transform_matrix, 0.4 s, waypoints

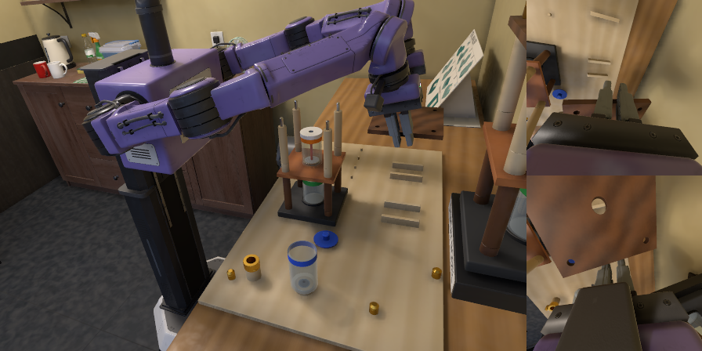R 673 -76 281, 26 11 -96, 96 -4 26, 13. L 673 99 280, 26 -11 -96, 97 4 26, 13. Base. Camera 696 -769 627, -38 76 -53, 92 39 -10
right matrix: 0.006 0.965 0.263 0.673 0.993 -0.036 0.109 -0.076 0.114 0.261 -0.959 0.281; gripper: 0.013
left matrix: -0.007 0.965 0.261 0.673 0.994 0.037 -0.108 0.099 -0.113 0.258 -0.959 0.280; gripper: 0.013
base: 0.000 0.000 0.000

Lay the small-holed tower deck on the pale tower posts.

right matrix: -0.001 0.965 0.261 0.602 0.992 -0.032 0.120 -0.074 0.125 0.259 -0.958 0.337
left matrix: -0.004 0.966 0.260 0.602 0.992 0.036 -0.118 0.092 -0.124 0.257 -0.958 0.336
